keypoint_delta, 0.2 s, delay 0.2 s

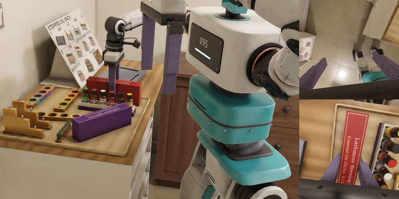R -109 574 1362, 0 100 1, -18 1 -98, 41. L 31 263 713, 0 100 0, -31 0 95, 128. Base. Camera 631, 2 41 91, 100 -6 0

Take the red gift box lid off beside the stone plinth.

R501444501497500487502499513 B500500500
